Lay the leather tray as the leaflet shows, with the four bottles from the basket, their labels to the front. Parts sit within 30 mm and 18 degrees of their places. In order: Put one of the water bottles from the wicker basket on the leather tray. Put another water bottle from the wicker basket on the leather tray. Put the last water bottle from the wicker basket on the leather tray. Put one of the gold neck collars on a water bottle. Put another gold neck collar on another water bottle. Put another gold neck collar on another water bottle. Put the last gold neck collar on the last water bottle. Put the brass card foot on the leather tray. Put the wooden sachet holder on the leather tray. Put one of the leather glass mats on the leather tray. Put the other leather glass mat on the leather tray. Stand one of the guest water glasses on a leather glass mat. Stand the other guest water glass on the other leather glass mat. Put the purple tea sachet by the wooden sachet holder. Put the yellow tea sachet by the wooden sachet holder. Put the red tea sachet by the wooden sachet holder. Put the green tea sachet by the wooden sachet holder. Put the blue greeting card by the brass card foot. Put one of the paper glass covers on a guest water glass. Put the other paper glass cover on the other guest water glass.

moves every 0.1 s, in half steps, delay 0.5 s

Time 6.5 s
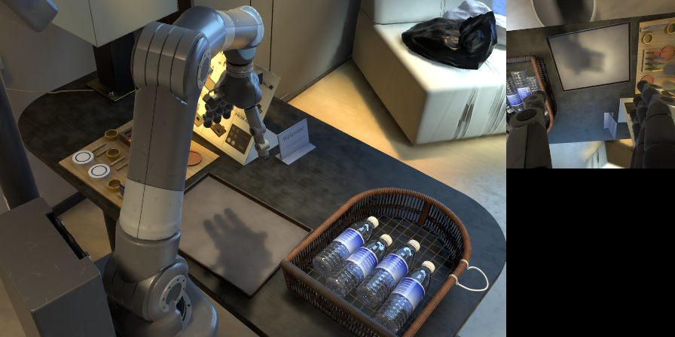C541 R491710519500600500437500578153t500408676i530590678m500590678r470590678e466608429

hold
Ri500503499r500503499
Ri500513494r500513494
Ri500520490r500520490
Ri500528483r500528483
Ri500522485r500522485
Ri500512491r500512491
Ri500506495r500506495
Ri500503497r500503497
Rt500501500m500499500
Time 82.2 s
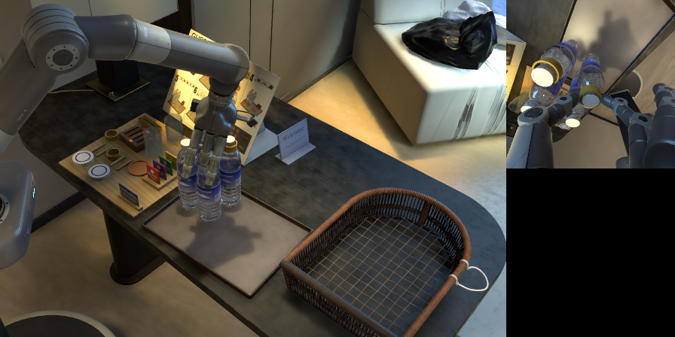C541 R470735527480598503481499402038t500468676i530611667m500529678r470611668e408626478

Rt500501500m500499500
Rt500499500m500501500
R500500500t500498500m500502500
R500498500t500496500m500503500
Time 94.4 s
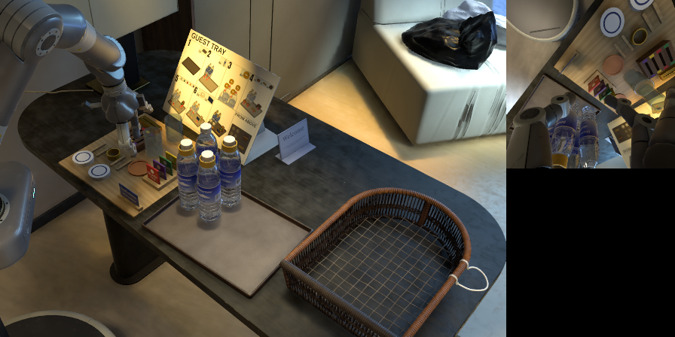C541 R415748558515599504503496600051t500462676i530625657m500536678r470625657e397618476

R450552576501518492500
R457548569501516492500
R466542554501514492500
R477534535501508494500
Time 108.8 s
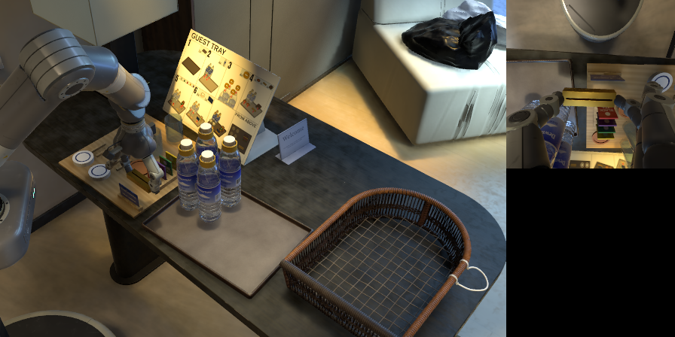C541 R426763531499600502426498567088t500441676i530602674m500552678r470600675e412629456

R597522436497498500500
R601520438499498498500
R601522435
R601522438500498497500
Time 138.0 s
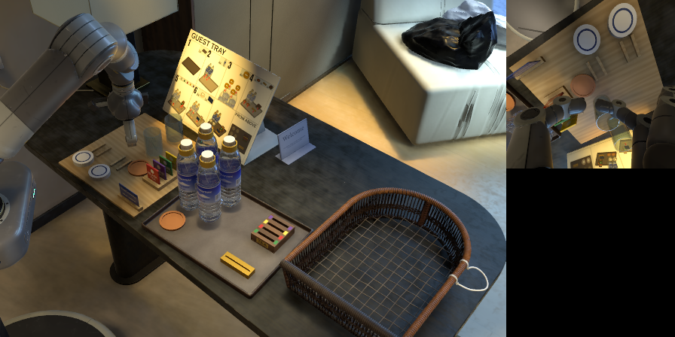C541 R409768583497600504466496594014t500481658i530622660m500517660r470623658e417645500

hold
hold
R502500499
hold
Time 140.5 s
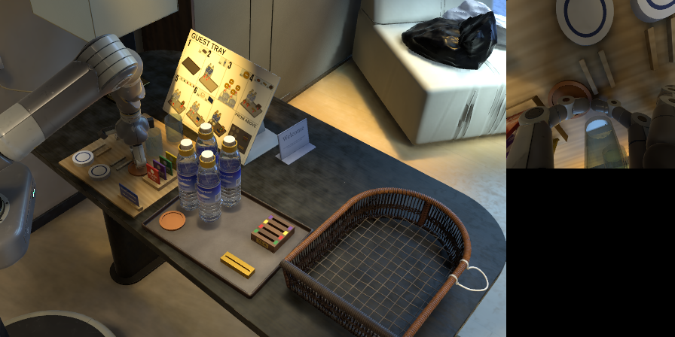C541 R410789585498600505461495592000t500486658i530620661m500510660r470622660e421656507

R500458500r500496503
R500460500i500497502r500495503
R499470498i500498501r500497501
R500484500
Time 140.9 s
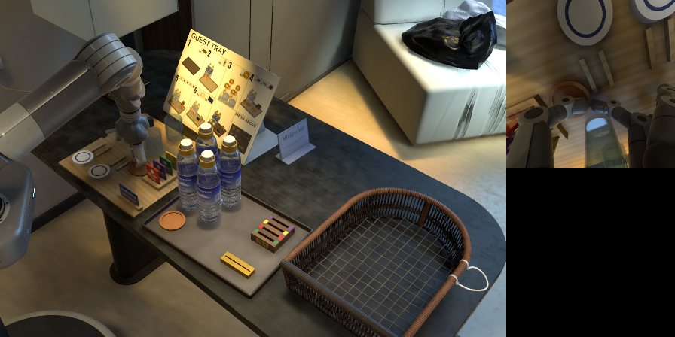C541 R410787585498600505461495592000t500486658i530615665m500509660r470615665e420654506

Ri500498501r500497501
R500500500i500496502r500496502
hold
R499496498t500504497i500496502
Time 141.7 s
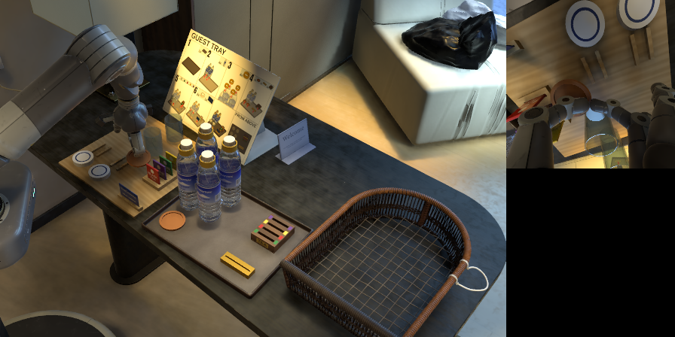C541 R410777585498600505461495592000t500486658i530607670m500509660r470604671e419649503

R507386487500514500500
R515384476498524501500e469440446
R525392458498542501500
R538404441498560501500
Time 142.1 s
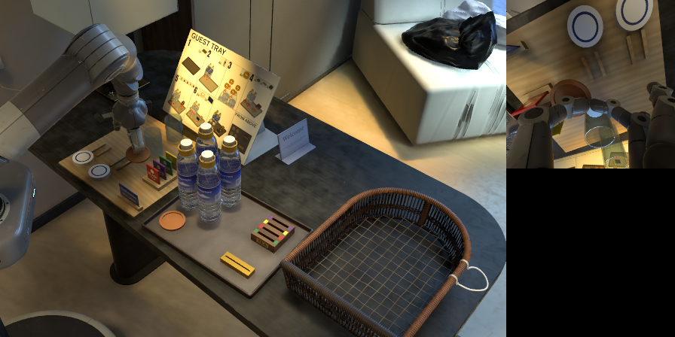C541 R410772585498600505461495592000t500486658i530603672m500509660r470603672e418646501

R544424426498574501500
R548442415498584501500
R553462411498588501500
R554476410498590501500e446464453
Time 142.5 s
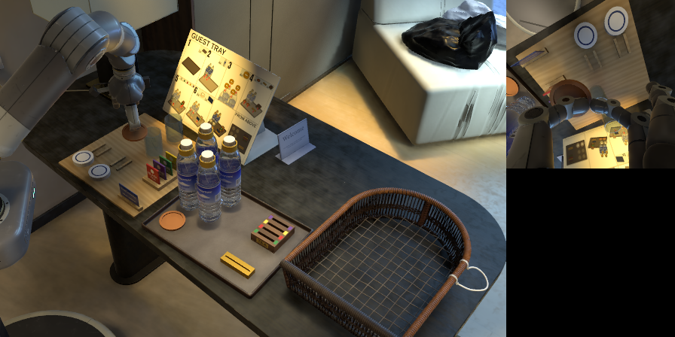C541 R412748582499600505470494595000t500486658i530603672m500509660r470603672e411633491

R553482411500588500500e451470462
R551486413500588500500m500497499
R551486413498588501500
R553486414498586501500
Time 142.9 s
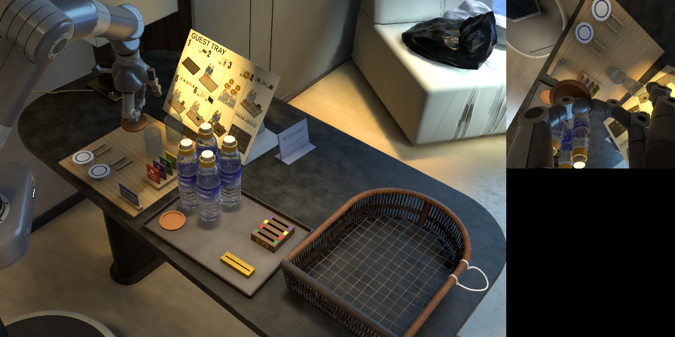C541 R421730567502600505523494597000t500486658i530603672m500509660r470603672e399619476

R553488411498586501500
R553488411497586500500
R553490414499586498500
R553496414499588498500
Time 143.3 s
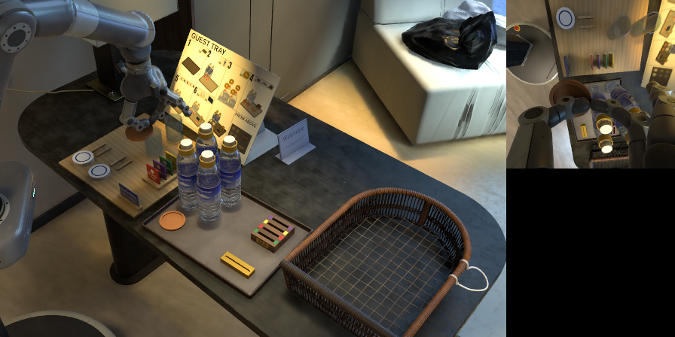C541 R434726545505600504585494553000t500486658i530603672m500509660r470603672e384610467

R551512413498588501500
R551530415500584500500e528512484
R547560423499576498500e544518481
R538586435499564498500
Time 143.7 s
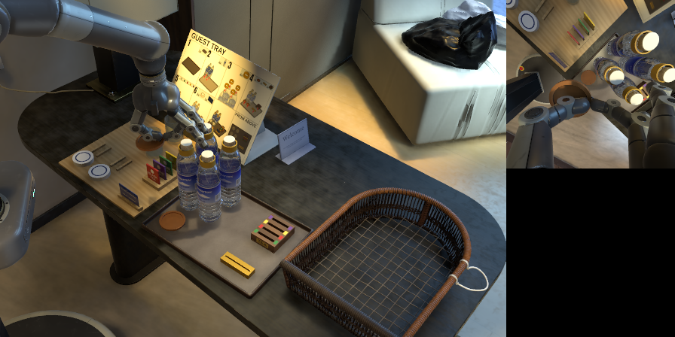C541 R445723525505600500599495489000t500486658i530603672m500509660r470603672e377608465

R524606459499542498500
R514616479499522498500
R504622492499508498500
R500622500
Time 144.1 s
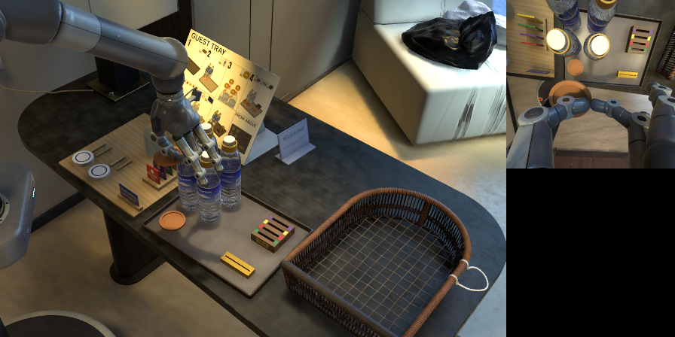C541 R455726508504600497576495435000t500486658i530603672m500509660r470603672e380609463

R498620504e573554512
R498616504
R497604502
R498586504
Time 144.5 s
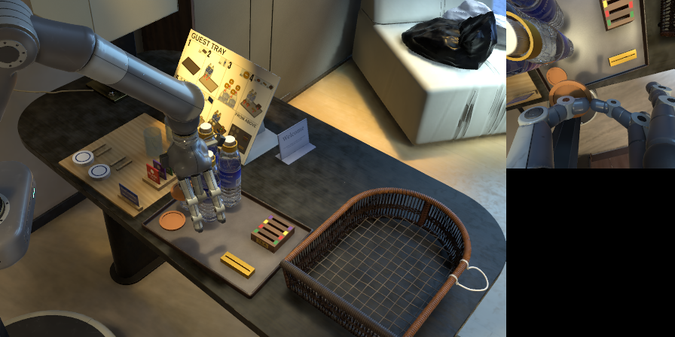C541 R462751498502600495548495412000t500486658i530603672m500509661r470603672e399618462

R498562504
R498542501
R498522501
hold
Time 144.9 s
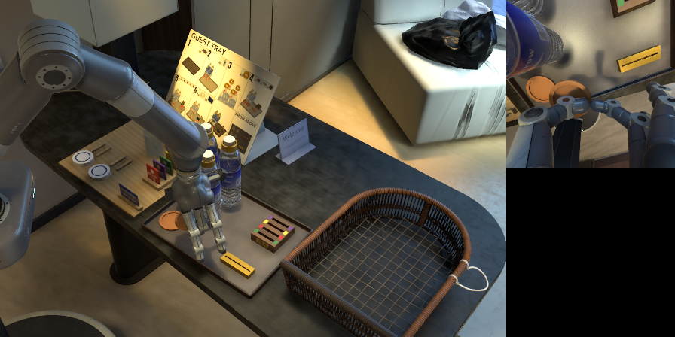C541 R462777497502600495548495412000t500486658i530603672m500509661r470603672e414631465

hold
R500500500
Rt500502499m500497499
R500502500t500501500m500499500
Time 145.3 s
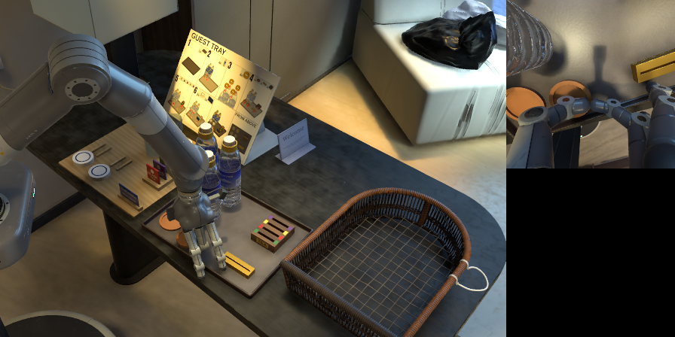C541 R462789497502600495548494413000t500486658i530602672m500509661r470603672e419636468

Rt500499500i500501500m500501500
Rt500498500i500501500m500502500
R500500500t500496500i500499500m500504500
Rt500495500i500499500m500505500
R500494500i500507496m500506500r500511494
R500476500i500516489r500514491
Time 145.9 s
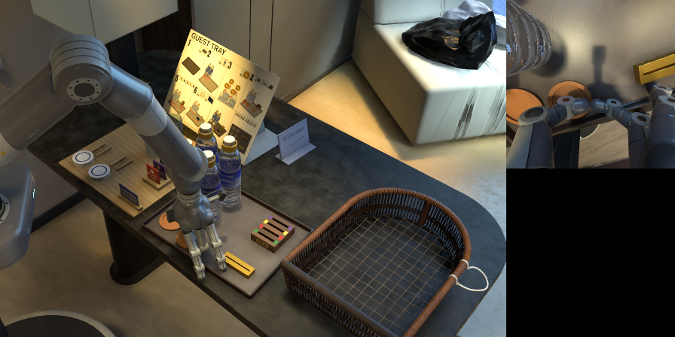C541 R462790498503600495548494413001t500486658i530604672m500510661r470603672e419636469

R500456500i500516489r500515490
R500442500i500513490m500501499r500512491e470468475
R500438500i500508494r500508493e468468474
R500456500i500505496e476476485
R498478501r500502498e490488493
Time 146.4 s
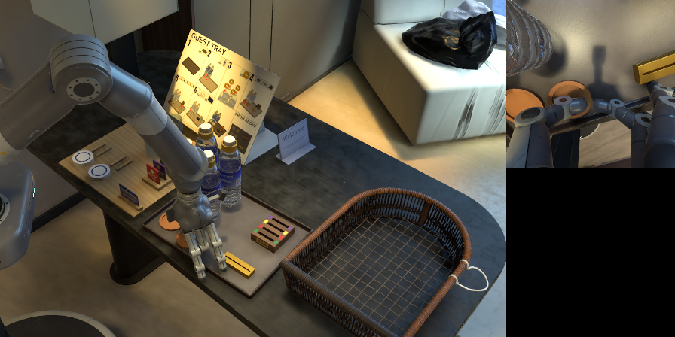C541 R462789498503600495548494413011t500481658i530607670m500516661r470609669e419636469

R500494500r500503497e498496497
Rr500503497
Rr500505496
hold
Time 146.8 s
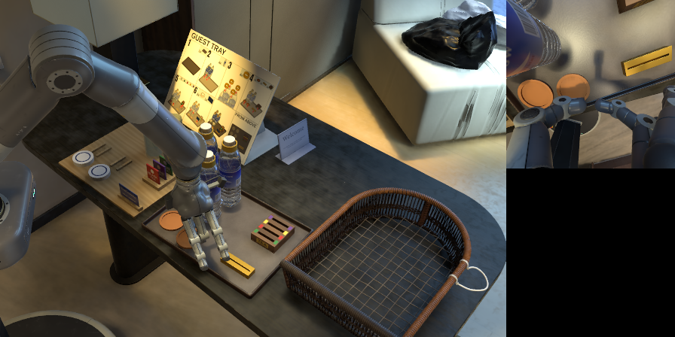C541 R461776498503600495549494413013t500481657i530624658m500517660r470621660e412628465

Rt500500501m500500501r500505496
Rt500492509m500508508r500502498
Rt500472519m500531519
Rt500445520m500550519r500501499
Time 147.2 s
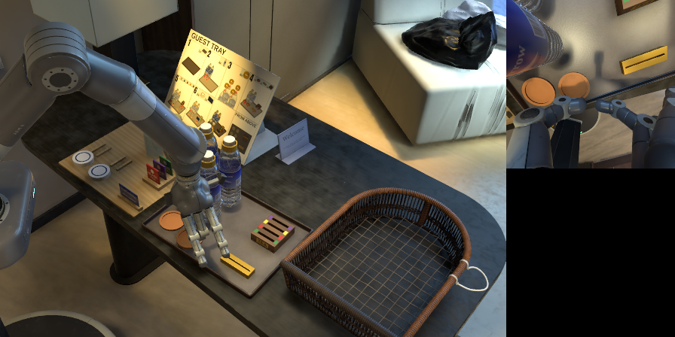C541 R461775498503600495548494413013t500481658i530624657m500517660r470619662e411628464

Rt500438511m500557510
Rt500457502m500540501
Rt500477497m500526497r500501499
Rt500488496m500512497
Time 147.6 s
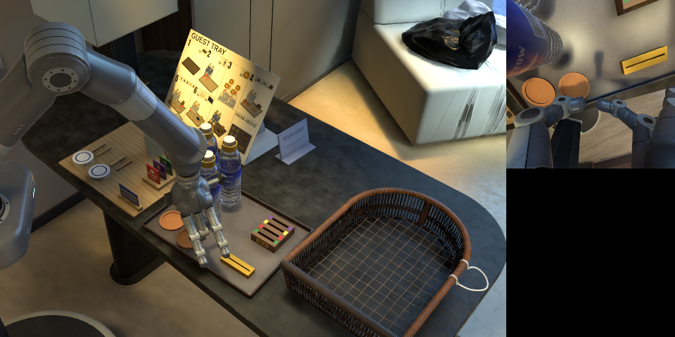C541 R461775498503600495548494413032t500473667i530624657m500527670r470623658e411628464

hold
R500494500t500499498m500497499
R500476500t500509499m500488500
R497452502t500510499m500488500
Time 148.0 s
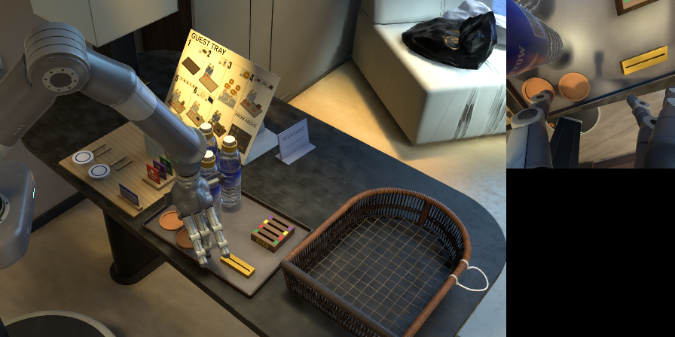C541 R461775498503600495548494413143t500416679i530624657m500582680r470624657e411628464

R485428514t500510499m500489499
R472414529t500508499m500489499
R451422551501500502500t500507500m500489500
R434442568t500506500m500487500
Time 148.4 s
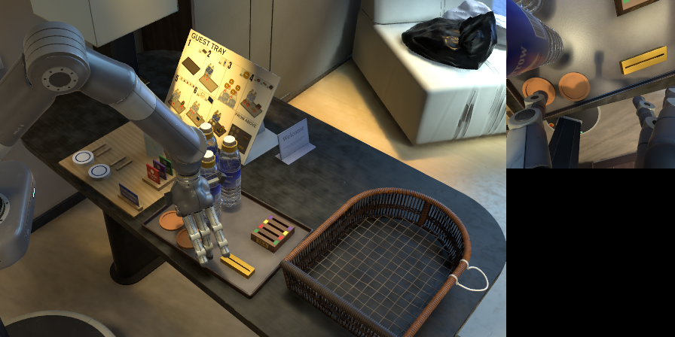C541 R462773498503600495548494413149t500413677i530624657m500585678r470625657e410627464

R424466581t500507500m500487500
R417484586501500502500t500507500m500488500e472486529
R416498587t500508499m500488500e482494529
R419504585502500503500t500509499m500488500
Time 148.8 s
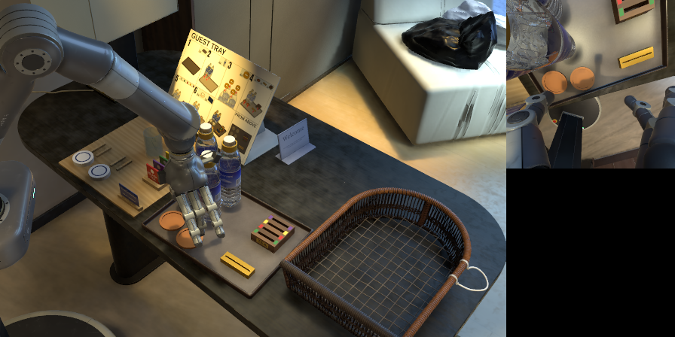C541 R455756504503600496548495413122t500424676i530624657m500570678r470625657e397617465

R423508590t500509500m500489500
R430506596t500509500m500495500
R442506605t500510500m500496500
R456506610t500510500
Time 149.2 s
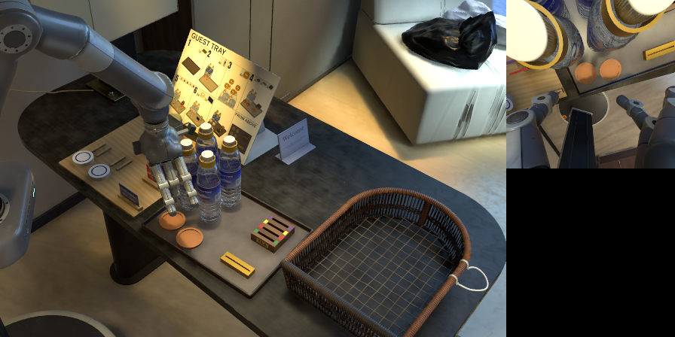C541 R438751523503600496548495412100t500432676i530624657m500555678r470625657e389613472

R474506614t500510500e532534558
R492506617504500502500t500501500m500498500
R510506618t500506500i500497502m500488499r500497503
R523504616t500503500i500500499m500499500r500499500
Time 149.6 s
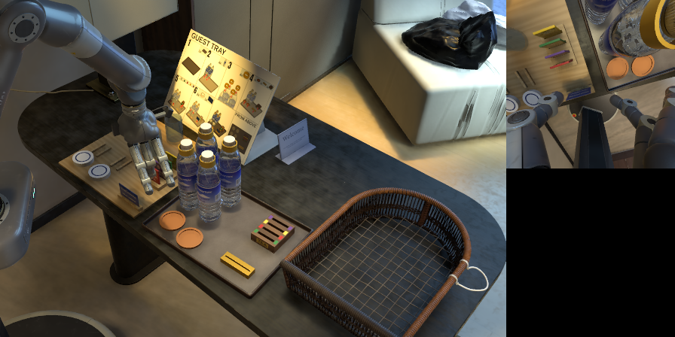C541 R422753544502600497548496412080t500442676i530624657m500545678r470625657e390615483

R537504613t500505500i500501499m500502500
R544504610t500504500r500501499
R547504607r500503497
R545504604r500503497e523574566
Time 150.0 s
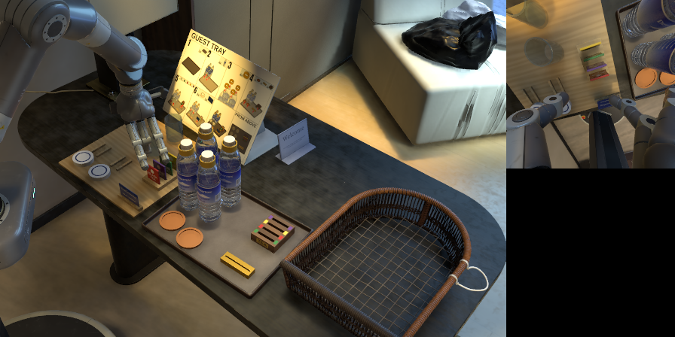C541 R420754570501600497548497412069t500449676i530624658m500541678r470625657e397624497

R541508589r500505496
R535510572
R525512552r500505496
R517512535r500504497
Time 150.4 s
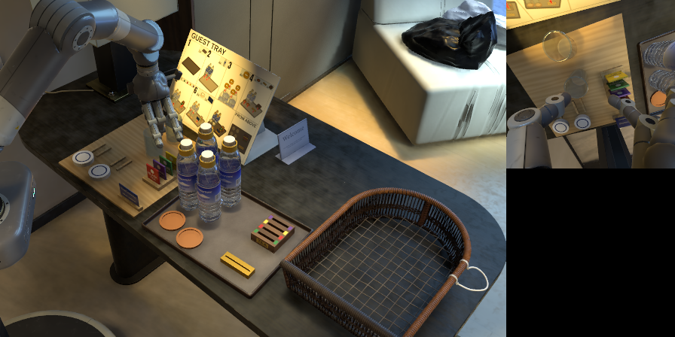C541 R429755595500600497548497412066t500453676i530625657m500542678r470621660e403638514

R508508517r500501498
R504502505
Rr500501499
Rr500505496
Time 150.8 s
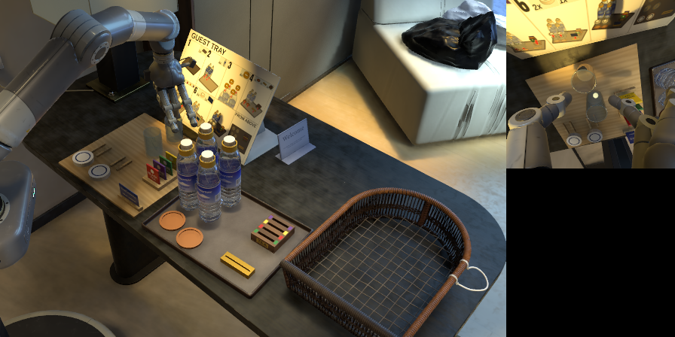C541 R436757610500600497548498412066t500454676i530625657m500543678r470623659e405651524

R500502500r500505496
R500516500r500502498
R499534498501500502500
R499546498r500501499
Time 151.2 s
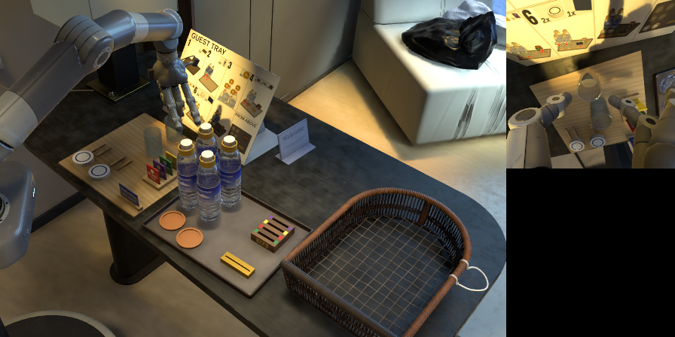C541 R437758614501600498548498412065t500454676i530625657m500543678r470621661e405656528

R500546500
R500538500
R500528500
R502514499
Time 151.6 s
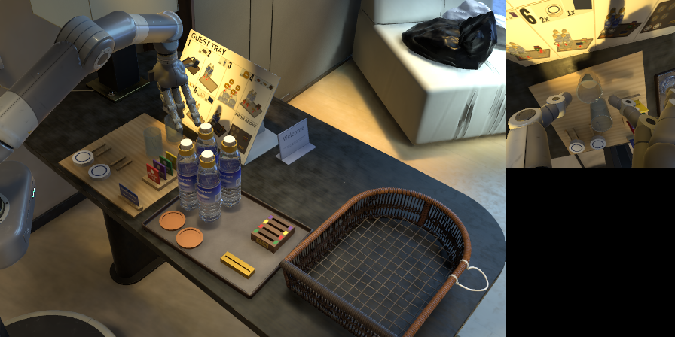C541 R437762614501600498548498412065t500454676i530625657m500543678r470623659e406657528

hold
hold
hold
Rt500505500m500495500r500501499
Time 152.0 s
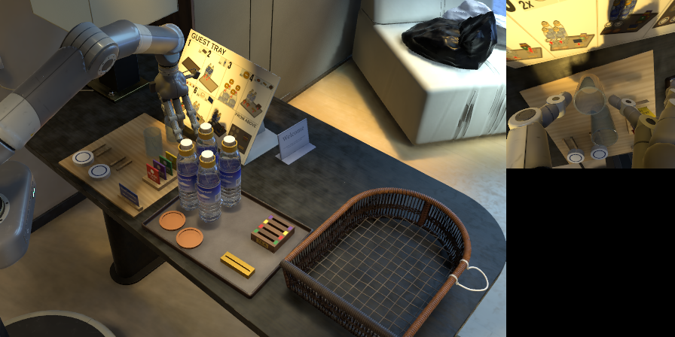C541 R437771614500600499548499412065t500454676i530625657m500543678r470623658e407661530

hold
Rt500505500
Rt500505500m500495500
Rt500499500m500495500r500502498
Rt500499500
Rt500503500m500498500
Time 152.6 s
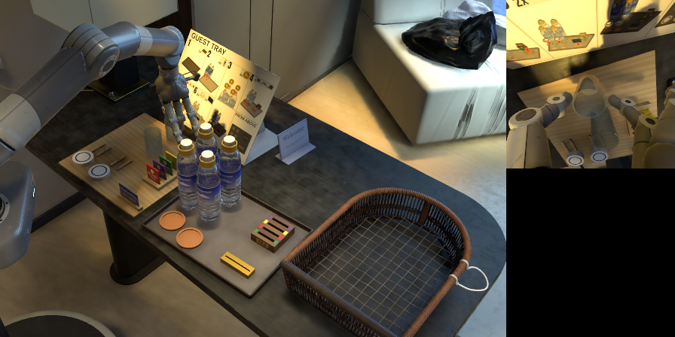C541 R437771614500600499548499412060t500457676i530625657m500540678r470623659e407662530

Rt500508499i500495504m500494499r500500499
Rt500511498i500493506m500490498r500496504
Ri500493506m500489497r500493506
R500486500t500510498i500492506m500487497r500492506
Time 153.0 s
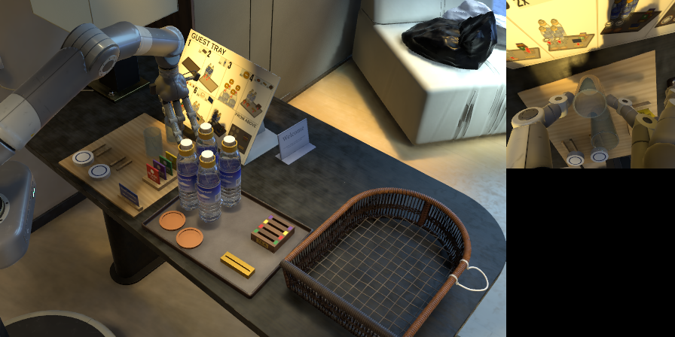C541 R437771614500600499548499412055t500458676i530625657m500536678r470622659e407661530

R500462500i500492506r500493505
R499432498i500492506r500494504
R498402497i500492505r500494504e490456480
R497386490i500492505r500494504e488446471
R495382476i500492505r500494504e482436463
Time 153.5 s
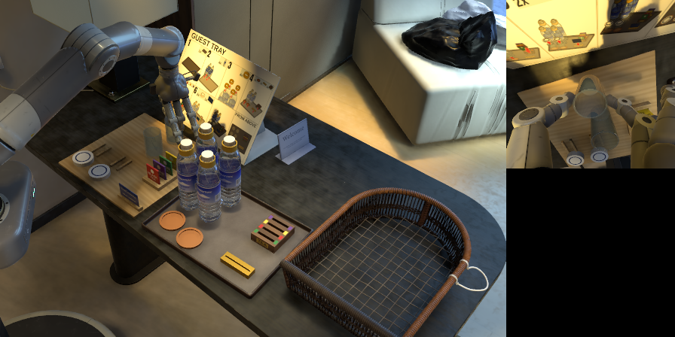C541 R437771614500600499548499412052t500460676i530618662m500536678r470616664e407661529

R488392451i500492505r500496502e480424447
R480410425500502500500i500493504r500498501e478412429
R476438403500504500500e477412414
R471470386498504501500r500498501e474420411
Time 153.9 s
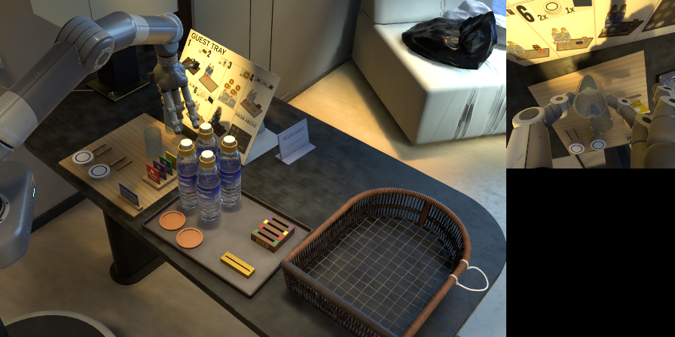C541 R437757614501600499548499412052t500461676i530610669m500536678r470609669e405655527

R469496380
R469512380498504501500
R467520379i500499500r500498501
R469520380497504502500
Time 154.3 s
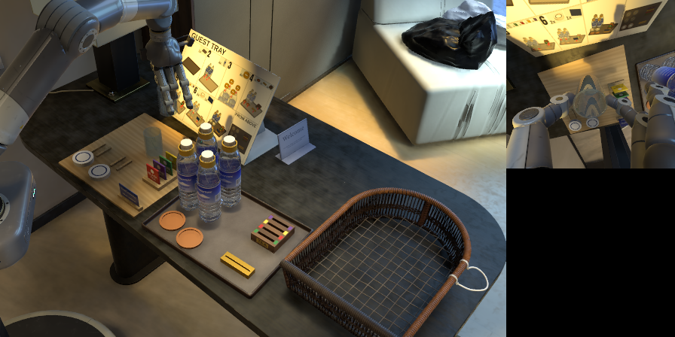C541 R434733601502600500547499412052t500461676i530599675m500536678r470603673e399632510

R471520381497504502500i500498500r500498501
R474522381498504501500i500497501r500498501
R486526380498504501500
R501528380498504501500e466478453
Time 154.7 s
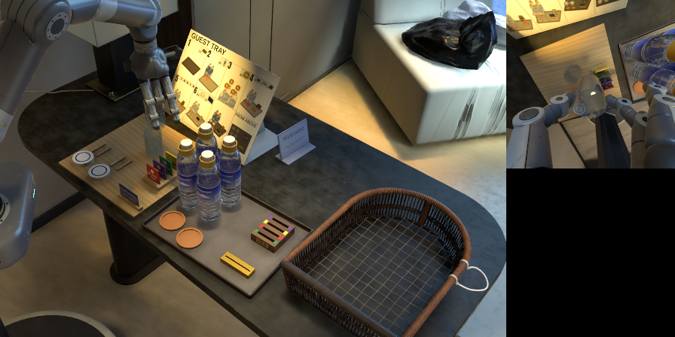C541 R428732578502600500545499411052t500461676i530598675m500536678r470602674e393621495

R523532386498506501500
R547534393498506501500
R568536408498506501500
R584538423497506500500
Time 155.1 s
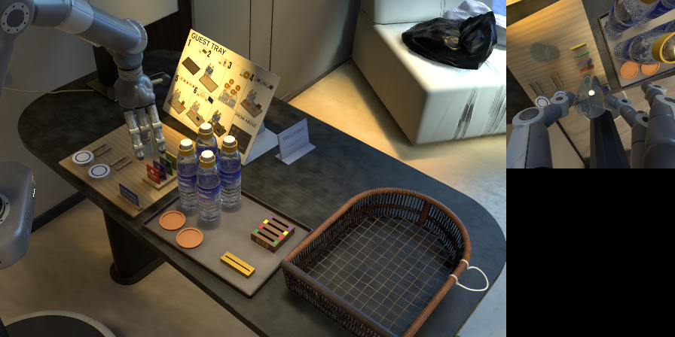C541 R421738548501600500542499409052t500461676i530595676m500536678r470599675e378609479

R594540435499506498500
R596542444499506498500
R588546450499506498500
R572550462499504498500e567540486
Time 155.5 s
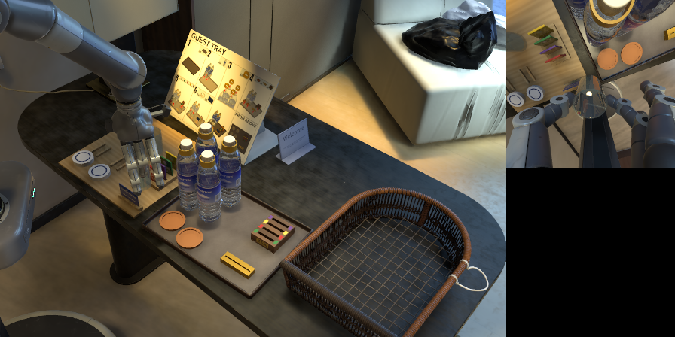C541 R428745524500600499539499408052t500461676i530594676m500536678r470599675e379609472

R549546475
R527540486500502497500
R512528496
hold
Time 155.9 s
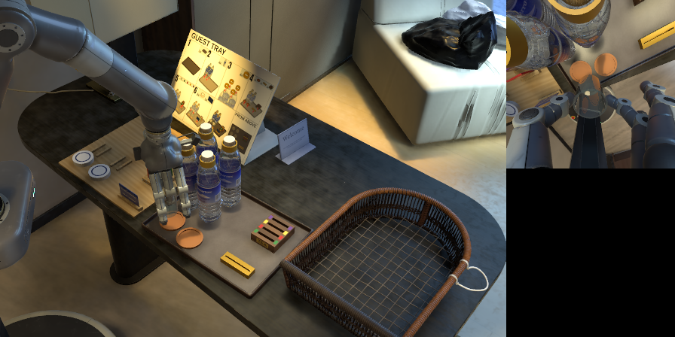C541 R448755510500600499534499406052t500461676i530594676m500536678r470599675e395616468

hold
hold
hold
R497510502498500501500
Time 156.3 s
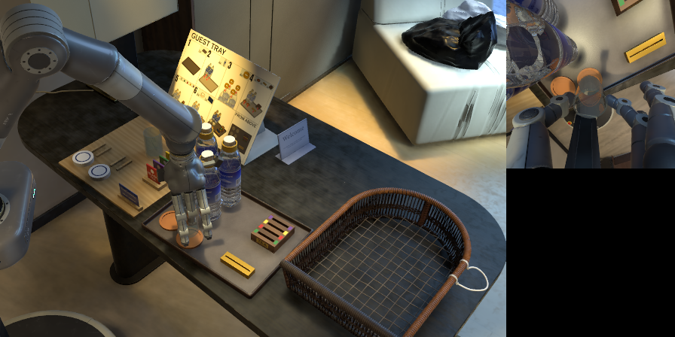C541 R457765504500600499533499405052t500461676i530594676m500536678r470599675e404622467

R496520505
R498518504497500500500
R500512500
R498512501
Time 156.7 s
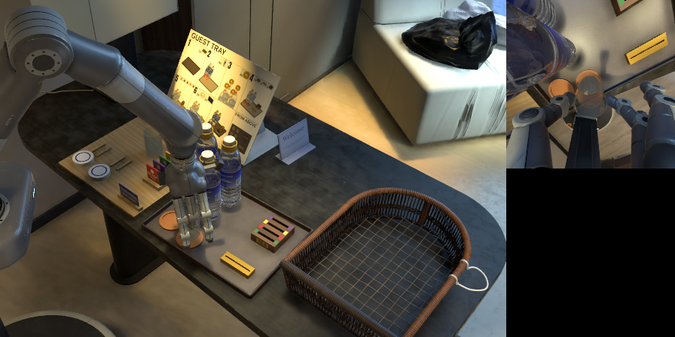C541 R458765505501600499533499405052t500461676i530594676m500536678r470599675e404622467

R500512500
hold
hold
hold
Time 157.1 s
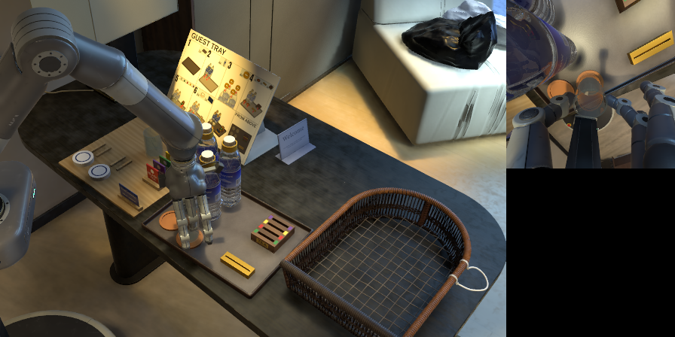C541 R457769505501600497533497405052t500461676i530594676m500536678r470599675e406624469

hold
R500502500t500507499m500490498r500499500
Rt500502500m500496500
Rt500499500m500501500r500501500
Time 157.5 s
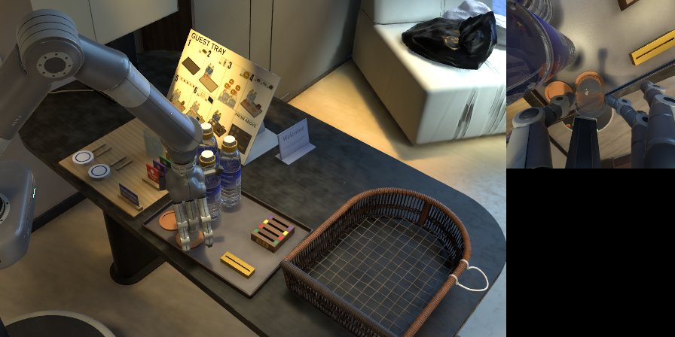C541 R457771505501600497533497406052t500461676i530594676m500536678r470599675e407625470

R500498500t500498500m500502500r500501500
Rt500497500m500503500
R500494500t500496500m500504500
R500474500t500495500i500515492m500505500r500512492
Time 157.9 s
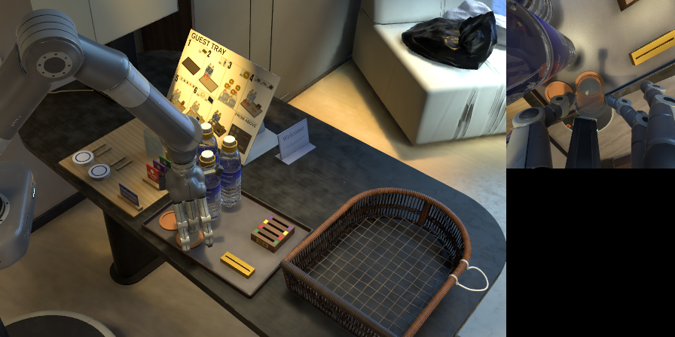C541 R457771505501600497533497405052t500461676i530594676m500536678r470599675e407625470

R500450500t500497500i500520489r500519488
R498422501501498502500i500522486r500519487
R495402506501494502500i500517488r500513490
R488390514498488501500i500511491
R478388527498476501500i500507495r500508493e431462492
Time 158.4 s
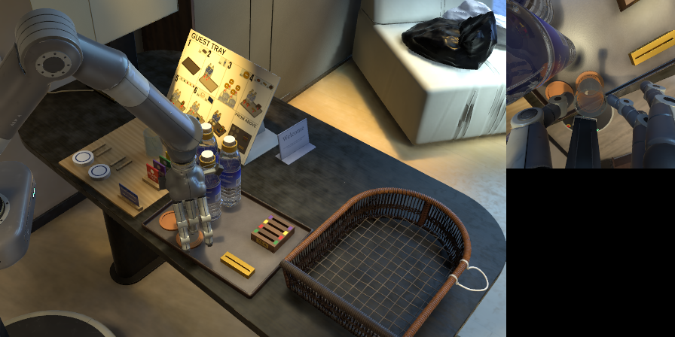C541 R457768505501600497532497405062t500456676i530597675m500541678r470601674e406623469

R464400545501458502500
R451418561501442502500r500505496
R437446579498428501500r500503497
R428472591498420501500
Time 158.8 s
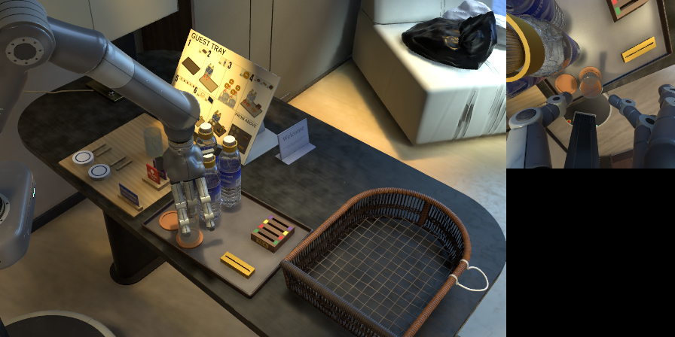C541 R456748507501600497537497407065t500455676i530621660m500543678r470618663e393615467

R432488598500416503500
R438492603501416502500
R449494607501418502500
R457496611501420502500e550522525
